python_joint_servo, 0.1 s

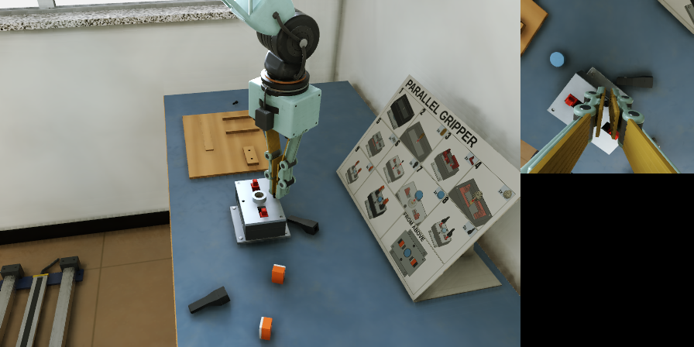R joints -16 42 94 1 44 -16, 827 229 98, -1 0 -100, 52 -85 -1, 7. Torso joints 22. Camera 628 -513 710, 16 78 -60, 98 -20 1
arm.servo_j([-0.277, 0.736, 1.633, 0.009, 0.776, -0.277])
arm.gripper.move(0.007)
torso.move(0.022)

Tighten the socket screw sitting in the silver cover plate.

arm.servo_j([-0.274, 0.734, 1.637, 0.002, 0.770, 0.077])
arm.gripper.move(0.000)
